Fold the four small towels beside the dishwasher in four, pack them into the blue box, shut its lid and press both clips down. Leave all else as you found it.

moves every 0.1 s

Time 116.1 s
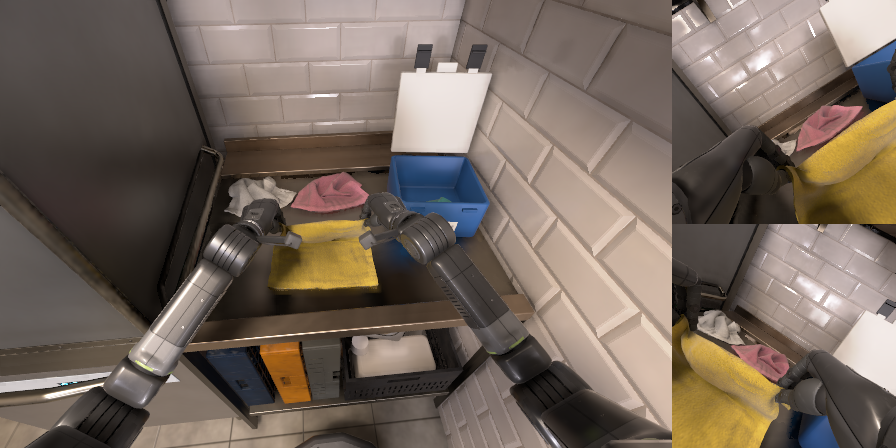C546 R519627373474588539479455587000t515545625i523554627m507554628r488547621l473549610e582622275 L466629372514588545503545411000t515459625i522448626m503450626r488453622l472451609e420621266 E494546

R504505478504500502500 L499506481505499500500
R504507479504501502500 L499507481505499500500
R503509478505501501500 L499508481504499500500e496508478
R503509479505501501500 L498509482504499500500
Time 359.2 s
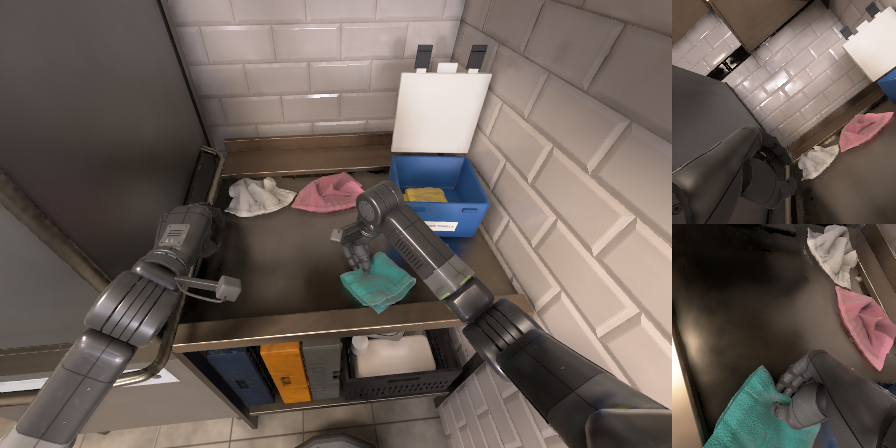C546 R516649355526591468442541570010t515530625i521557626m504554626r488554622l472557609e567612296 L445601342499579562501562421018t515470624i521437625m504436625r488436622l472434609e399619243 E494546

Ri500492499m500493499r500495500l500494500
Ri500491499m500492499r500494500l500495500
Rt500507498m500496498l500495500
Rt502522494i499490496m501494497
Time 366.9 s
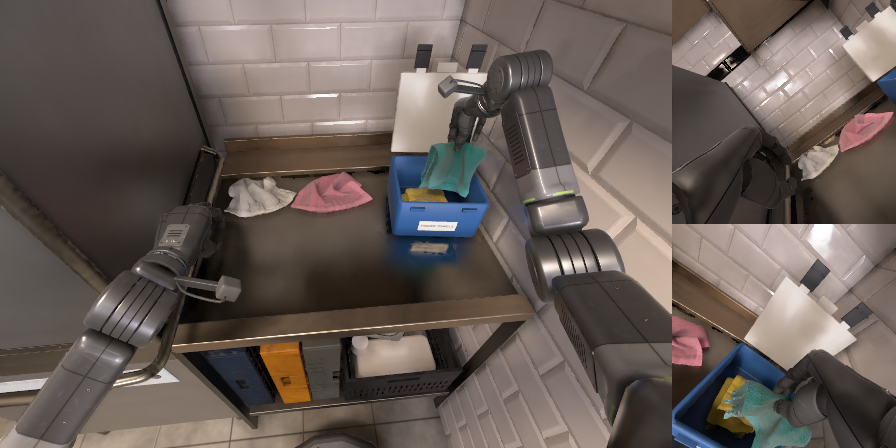C546 R570590403500600507503493600005t512534625i522553626m506554628r487548623l472549609e583584310 L445601341499579562501562421018t515470624i521437625m504436625r488436622l472434609e399619243 E494546

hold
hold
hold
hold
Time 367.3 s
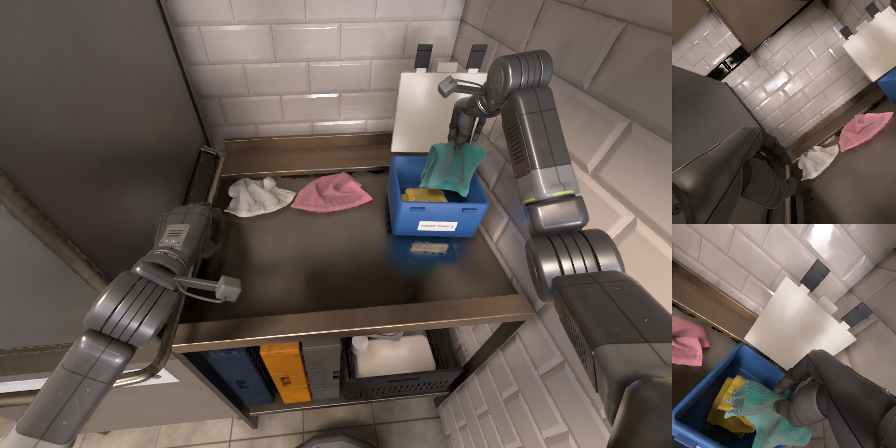C546 R570590403500600507503493600005t512534625i522553626m506554628r487548623l472549609e583584310 L445601341499579562501562421018t515470624i521437625m504436625r488436622l472434609e399619243 E494546

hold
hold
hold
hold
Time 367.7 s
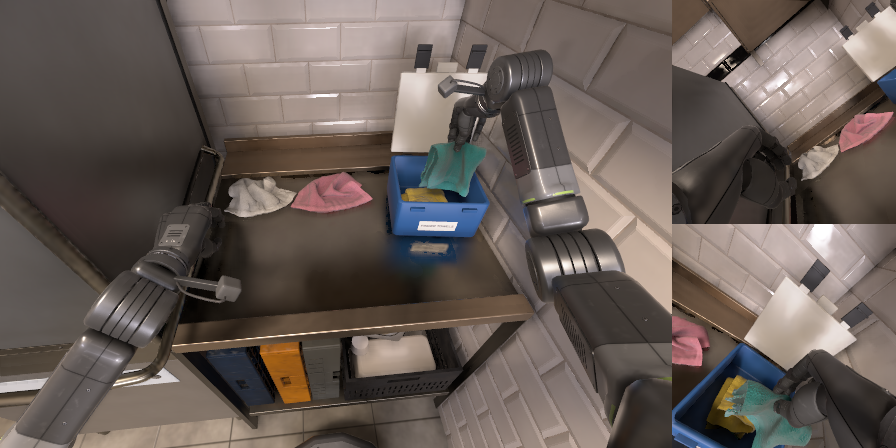C546 R570590403500600507503493600005t512534625i522553626m506554628r487548623l472549609e583584310 L445601341499579562501562421018t515470624i521437625m504436625r488436622l472434609e399619243 E494546

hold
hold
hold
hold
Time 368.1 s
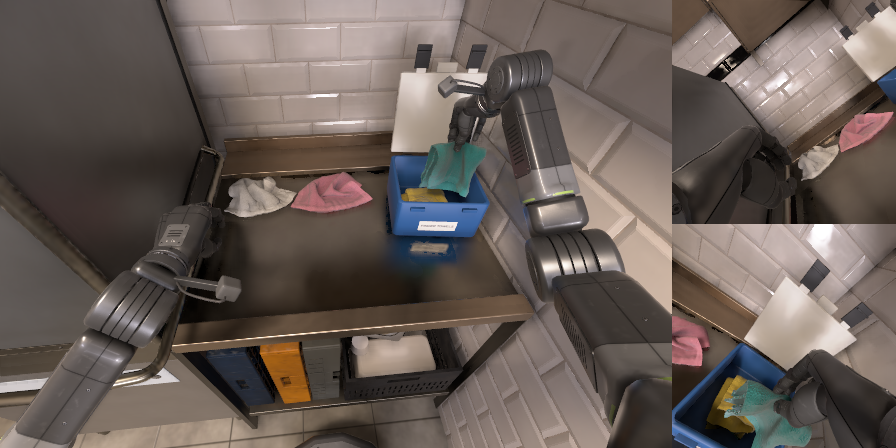C546 R570590403500600507503493600005t512534625i522553626m506554628r487548623l472549609e583584310 L445601341499579562501562421018t515470624i521437625m504436625r488436622l472434609e399619243 E494546

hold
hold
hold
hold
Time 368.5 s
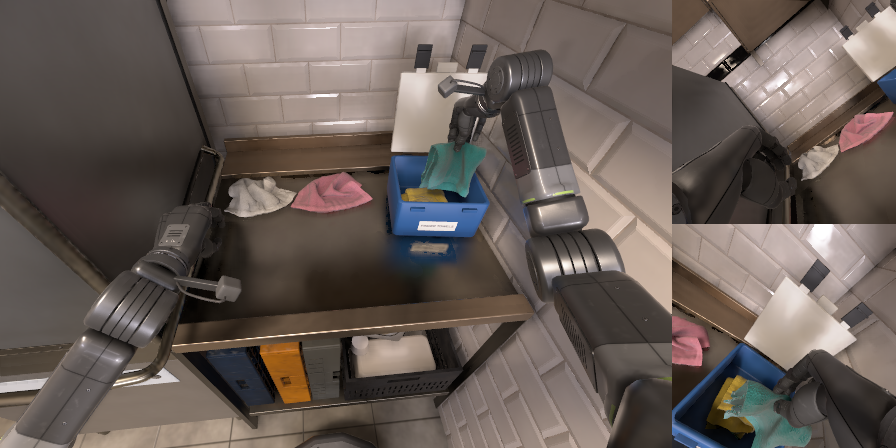C546 R570590403500600507503493600005t512534625i522553626m506554628r487548623l472549609e583584310 L445601341499579562501562421018t515470624i521437625m504436625r488436622l472434609e399619243 E494546

R499503502
R498508504
R498513504499500500500
R498517503498500500500
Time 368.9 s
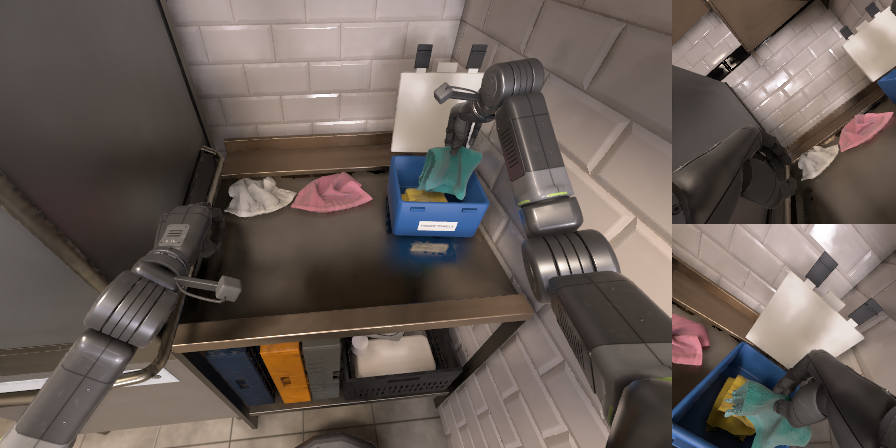C546 R570594404500600506503494600005t512534625i522553626m506554628r487548623l472549609e582585310 L445601341499579562501562421018t515470624i521437625m504436625r488436622l472434609e399619243 E494546

R498519498498500500500
R498518494498500500500
R499516490497500500500
R499515487495500500500
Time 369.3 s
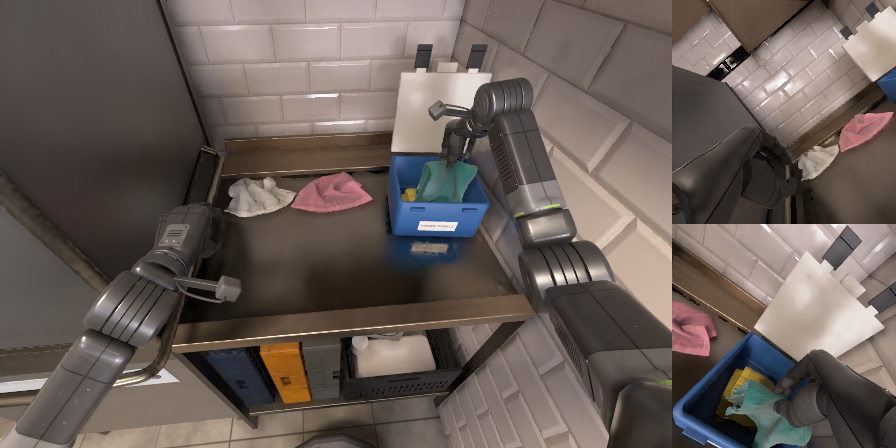C546 R569603402500600501503499600005t512534625i522553626m506554628r487548623l472549609e582589308 L445601341499579562501562421018t515470624i521437625m504436625r488436622l472434609e399619243 E494546

R499514486495500500500
R499515486495500500500
R500515489496500500500
R500517493497500500500
